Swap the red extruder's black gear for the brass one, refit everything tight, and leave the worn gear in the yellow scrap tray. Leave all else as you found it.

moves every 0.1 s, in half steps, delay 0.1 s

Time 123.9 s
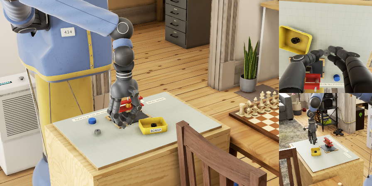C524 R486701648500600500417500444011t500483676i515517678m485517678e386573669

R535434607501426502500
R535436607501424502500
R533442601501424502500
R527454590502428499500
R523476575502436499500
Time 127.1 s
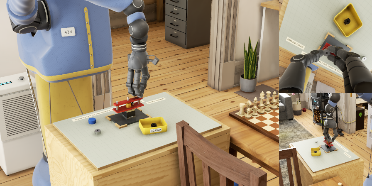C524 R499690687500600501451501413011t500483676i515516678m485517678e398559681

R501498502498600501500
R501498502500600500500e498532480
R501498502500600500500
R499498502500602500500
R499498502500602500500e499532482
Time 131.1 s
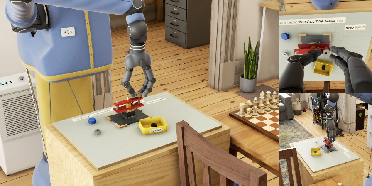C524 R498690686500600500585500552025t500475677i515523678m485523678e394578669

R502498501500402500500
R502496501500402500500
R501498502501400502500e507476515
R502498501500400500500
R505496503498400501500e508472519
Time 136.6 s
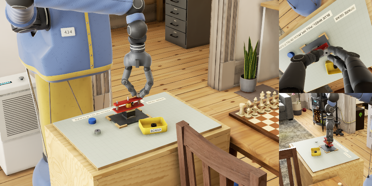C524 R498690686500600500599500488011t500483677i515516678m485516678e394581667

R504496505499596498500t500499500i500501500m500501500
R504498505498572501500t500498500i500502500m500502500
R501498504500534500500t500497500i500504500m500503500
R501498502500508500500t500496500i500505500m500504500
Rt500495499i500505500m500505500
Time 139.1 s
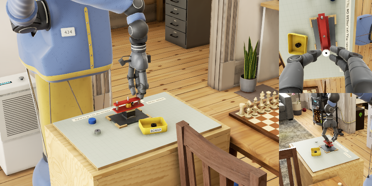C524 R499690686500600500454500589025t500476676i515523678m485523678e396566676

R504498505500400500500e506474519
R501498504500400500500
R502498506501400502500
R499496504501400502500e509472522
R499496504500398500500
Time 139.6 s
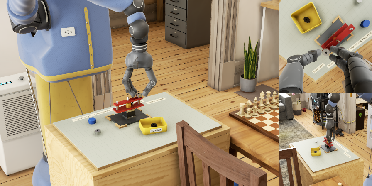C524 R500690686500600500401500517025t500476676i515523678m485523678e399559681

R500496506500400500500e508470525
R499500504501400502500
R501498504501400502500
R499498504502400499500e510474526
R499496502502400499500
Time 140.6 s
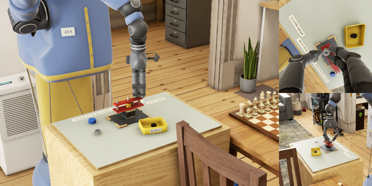C524 R499690687500600500510500400016t500480676i515518678m485518679e405542698

Rt500505500i500500499
R501498504500500500500t500502498i500497498m500496498
Rt500505497i500495498m500493498
R501498502500504500500t500506497i500493498m500493498
R501496504500534500500
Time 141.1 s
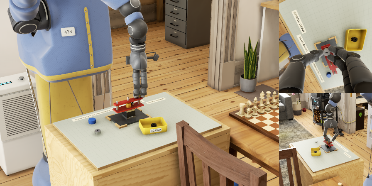C524 R499690687500600500515500401012t500482676i515517678m485516678e405541699

R503496503500572500500
R503498503500596500500t500506497m500493497
R503498503500602500500t500507497e491534465
R502498501498600501500
R502496501498600501500
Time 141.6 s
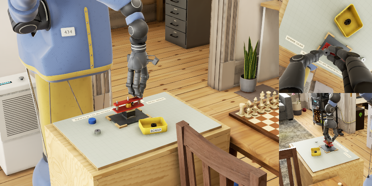C524 R499690687500600500446500416011t500482676i515517678m485515678e402546692

R502496501499600498500
R502498501499600498500e491534469
R502496499498602501500
R502496501498602501500
R500496500500600500500e494534473
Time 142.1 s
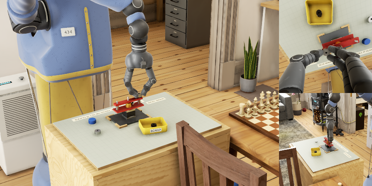C524 R499690687500600500400500494011t500482676i515516678m485515678e400555685

R500498500500600500500
R498496501498600501500
R498496501498602501500e492534475
R498498501499602498500
R498498501499600498500e494532479
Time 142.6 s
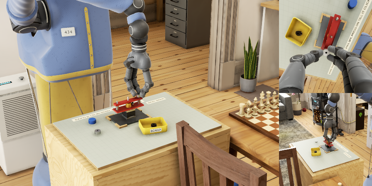C524 R499690686500600500436500577011t500482676i515516678m485515678e397563678

R499496502500600500500
R499496502500602500500
R499498502500600500500e497530482
R497496503500600500500
R497496505498600501500
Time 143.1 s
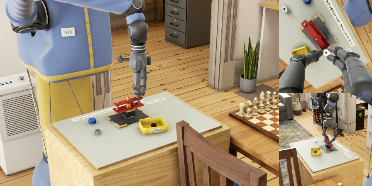C524 R499690686500600500523500597011t500482676i515516678m485515678e395571672

R497498505500600500500e497528484
R497498505500598500500
R499496504500596500500
R499496504500596500500e500528487
R500496506500596500500
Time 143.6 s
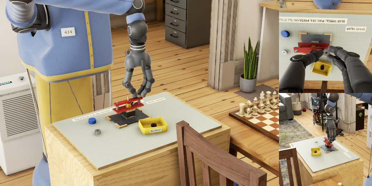C524 R498690686500600500587500550011t500482676i515516678m485515678e394578668

R500496506498598501500e501524489
R500498506500596500500t500505498i500496498m500495498
R502498506499594498500t500502499i500498499m500498499e501524489
R502496506499590498500t500499500i500501500m500501500
R502496506498576501500t500498500i500502500m500502500e504502501
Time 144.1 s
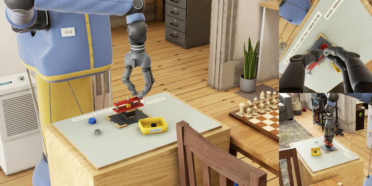C524 R498690686500600500590500456012t500482676i515516678m485516678e394584666

R501498504500542500500t500497500i500504500m500503500
Rt500496500i500505500m500504500
Rt500495500i500505500m500505499
Rt500497500
Rm500502500
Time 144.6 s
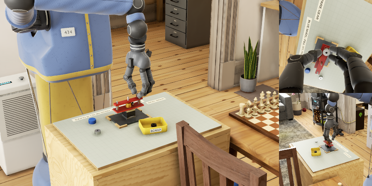C524 R498690687500600500575500434023t500477676i515522678m485522678e394584666

R501498504500498500500
R501498502500468500500e504490505
R500498500501430502500
R500496500499408502500
R501498502500404500500e501480510
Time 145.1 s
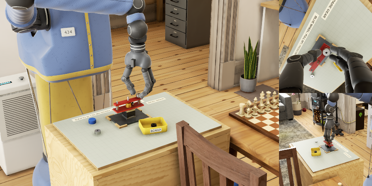C524 R498690686500600500593500463025t500476676i515523678m485523678e394582667

R501498502500404500500
R500496500500404500500
R502496499501404502500e504478511
R502498501501402502500
R502498501500400500500e504474513
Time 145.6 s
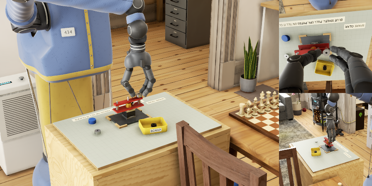C524 R498690686500600500587500549025t500476676i515523678m485523678e395576670

R502498501500400500500
R502496499500400500500
R502498501500400500500e505476517
R502498501501400502500
R503496503501398502500
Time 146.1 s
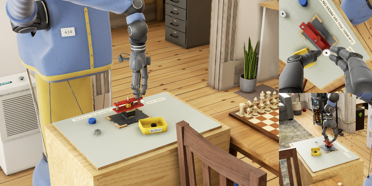C524 R498690685500600500522500597025t500476676i515523678m485523678e396569674

R503496503500398500500e508474519
R501498504500400500500
R504496505500400500500e508472520
R504498505500400500500
R503498503500398500500e511472524
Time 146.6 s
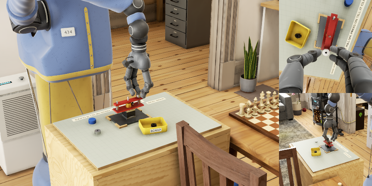C524 R499690686500600500428500569025t500476676i515523678m485523678e398561680

R501498504501398502500
R500496506501400502500
R500498506500400500500e509472524
R501498504502400499500
R499496504500400500500
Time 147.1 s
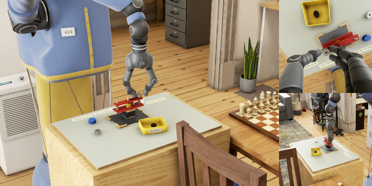C524 R499690687500600500401500483025t500476676i515523678m485523678e401552687

R499498504500400500500e513472529
R499496504501398502500
R499496504501396502500
R499498504502396499500t500503500i500496500m500496500
R497498503502396499500t500504500m500495500e514474533
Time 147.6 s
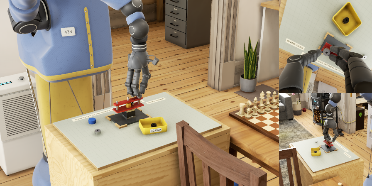C524 R499690687500600500456500410025t500476676i515523678m485523678e404544696

R496498501500398500500i500496500m500495500
R499496502500430500500t500504500i500495500m500495500
R501498502500470500500t500504500m500495500
R501498502i500501500m500499500
Rt500499500i500499499m500499499
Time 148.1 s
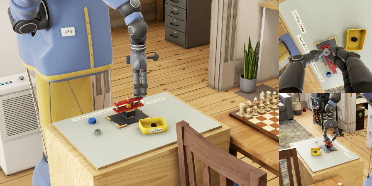C524 R499690687500600500516500401013t500481676i515517678m485517678e407538703

R501498504500504500500t500503499i500497499m500497499
R503498503500536500500t500505498i500494498m500494498
R503498503500576500500t500507497i500493498m500493498
R502498501498600501500e489532464
R502498501498606501500t500506498i500495499
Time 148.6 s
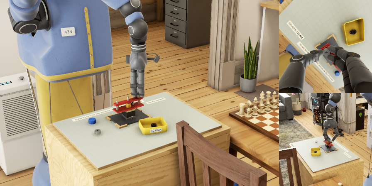C524 R499690687500600500479500402011t500482676i515516677m485516678e405541699

R503498503498606501500i500496499e489532464
R502498501499604498500
R502498501499602498500
R502498499500600500500e493534469
R502498499498600501500
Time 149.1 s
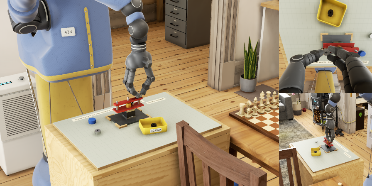C524 R499690687501600500408501461011t500482676i515516678m485515678e401549690

R501498502498600501500
R500498500500602500500e493534469
R500500500500602500500
R500500500498602501500
R498498501498600501500e492534475
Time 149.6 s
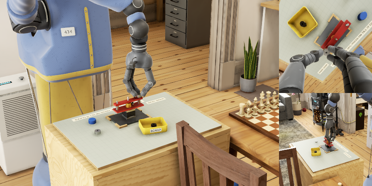C524 R499690686500600500414500551010t500483676i515515678m485515678e399557683

R498500501499600498500
R498500501499602498500e492534475
R497498503500602500500
R499498502500600500500
R499498502498600501500e498532480
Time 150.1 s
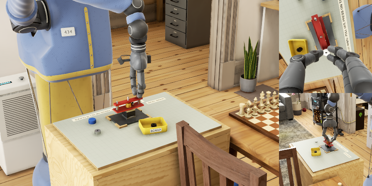C524 R499690686501600500490500599010t500482676i515515678m485515678e396565676

R497498503498600501500
R497498505500600500500e497530484
R499500504500602500500
R499500504500602500500e499530484
R499498504500598500500
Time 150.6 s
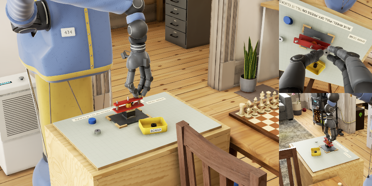C524 R498690686500600500567500574010t500483676i515515677m485515678e395573671

R499498504500596500500
R499498504500596500500e498528486
R500500506498598499500
R500498506498598499500t500504499i500498500m500496499e501524489
R502498506500596500500t500501500i500499500m500499500
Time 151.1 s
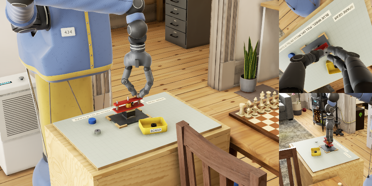C524 R498690686500600500599500484010t500483676i515515678m485515678e394580668

R502500506500594500500t500499500i500501500m500501500
R503500503500564500500t500497500i500502500m500502500e502518493
R501498504500526500500t500496500i500504500m500503500
Rt500495500i500506500m500506500
Rt500495500i500506500m500506499
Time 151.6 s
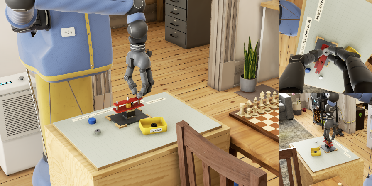C524 R498690687500600500575500434017t500480676i515518678m485519678e394584666

Rt500497500
R501498502500498500500m500502500
R501498502500468500500
R500498500500430500500
R500498500500410500500e500480508
